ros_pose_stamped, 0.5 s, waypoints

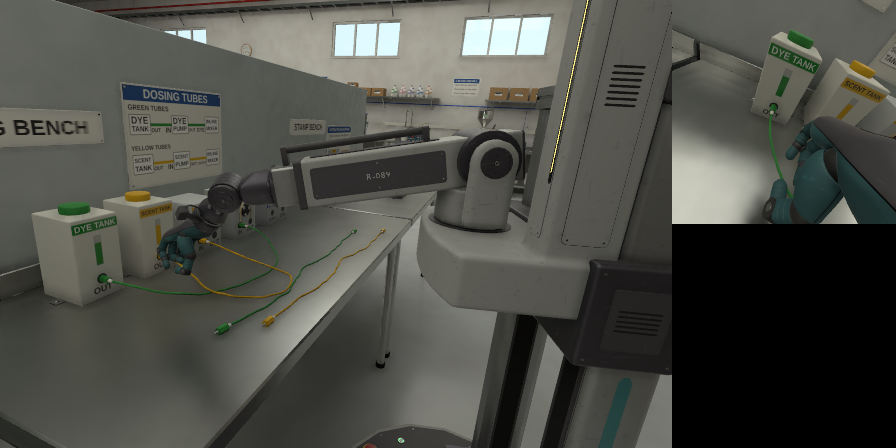R 676 47 93, 12 22 -97, 88 -48 0, 12, tips 17 26 104, 17 70 105, 6 36 87, -8 31 78, -18 32 71. Base. Camera 253 773 443, 9 -96 -27, -99 -11 6
pose: {position: {x: 0.6756, y: 0.0471, z: 0.0928}, orientation: {x: -0.853, y: -0.506, z: -0.111, w: 0.064}}
gripper: {position: 0.0124}
thumb: {thumb_x: 0.0171, thumb_y: 0.0256, thumb_z: 0.1040}
index: {index_x: 0.0173, index_y: 0.0701, index_z: 0.1054}
middle: {middle_x: 0.0062, middle_y: 0.0360, middle_z: 0.0866}
ring: {ring_x: -0.0082, ring_y: 0.0313, ring_z: 0.0780}
little: {little_x: -0.0183, little_y: 0.0319, little_z: 0.0705}
base: {forward: 0.0000, left: 0.0000, turn_left: 0.000}

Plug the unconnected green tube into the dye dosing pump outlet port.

pose: {position: {x: 0.6741, y: 0.0597, z: 0.0905}, orientation: {x: -0.848, y: -0.514, z: -0.113, w: 0.066}}
gripper: {position: 0.0122}
index: {index_x: 0.0171, index_y: 0.0703, index_z: 0.1053}
ring: {ring_x: -0.0083, ring_y: 0.0306, ring_z: 0.0773}
little: {little_x: -0.0180, little_y: 0.0320, little_z: 0.0708}
